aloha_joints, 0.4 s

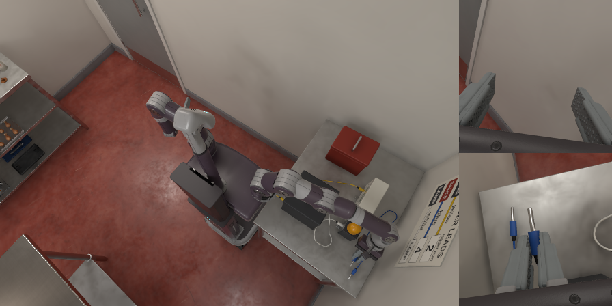R joints 78 38 50 23 151 -79 112, 56 -693 109, -50 3 -87, 4 100 2, 12. L joints 102 1 51 126 -71 -75 -162, 203 488 179, 83 50 -25, 56 -78 28, 94. Torso joints 694. Base. Camera -250 -379 1451, 26 31 -91, 60 -79 -10
[1.783, 0.026, 0.888, 2.206, -1.240, -1.306, -2.826, 1.00, 1.364, 0.670, 0.879, 0.398, 2.632, -1.375, 1.958, 0.13, 0.694, 0.000, 0.000, 0.000]

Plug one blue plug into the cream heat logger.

[1.783, 0.026, 0.887, 2.205, -1.240, -1.306, -2.825, 1.00, 1.199, 0.573, 0.856, 0.448, 2.585, -1.396, 1.785, 0.00, 0.694, 0.000, 0.000, 0.000]
